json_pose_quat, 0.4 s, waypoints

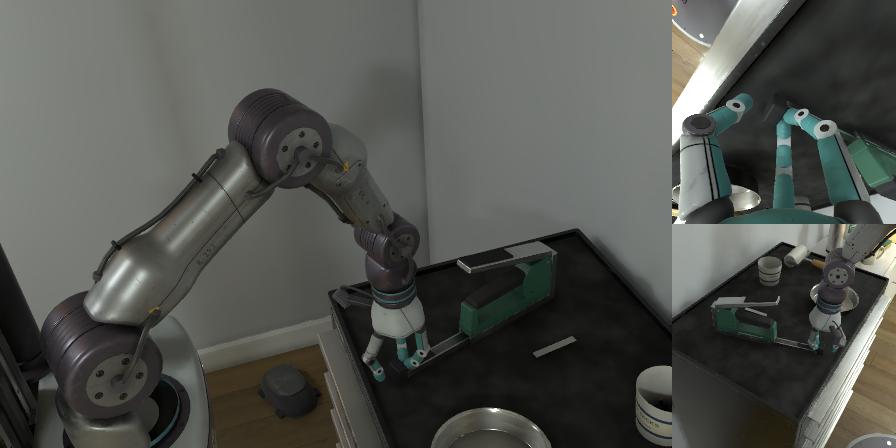R 424 125 29, 4 1 -100, 95 29 5, 23, tips 0 -41 123, 6 3 123, -6 3 123. Camera 214 -641 837, 15 81 -57, 96 -25 -11
{"arm": {"position": [0.424, 0.125, 0.029], "rotation": [0.014, 0.594, 0.804, 0.018], "gripper": 0.023, "thumb": [0.000, -0.041, 0.123], "index": [0.006, 0.003, 0.123], "middle": [-0.006, 0.003, 0.123]}}

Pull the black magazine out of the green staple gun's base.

{"arm": {"position": [0.405, 0.119, 0.029], "rotation": [0.007, 0.594, 0.804, 0.008], "gripper": 0.021, "middle": [-0.006, 0.003, 0.124]}}
